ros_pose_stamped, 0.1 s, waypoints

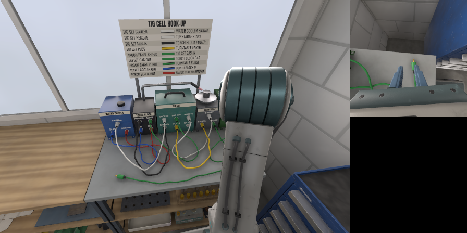R 422 -310 109, 7 -49 -87, -99 -13 0, 26. Base. Head -11 37. Camera 9 134 653, 79 -15 -60, -18 -98 0
pose: {position: {x: 0.4224, y: -0.3100, z: 0.1093}, orientation: {x: 0.728, y: -0.637, z: 0.191, w: 0.167}}
gripper: {position: 0.0263}
base: {forward: 0.0000, left: 0.0000, turn_left: 0.000}
head: {pan: -0.185, tilt: 0.641}

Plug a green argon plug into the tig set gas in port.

pose: {position: {x: 0.4164, y: -0.3186, z: 0.0805}, orientation: {x: 0.734, y: -0.629, z: 0.195, w: 0.168}}
head: {pan: -0.175, tilt: 0.649}
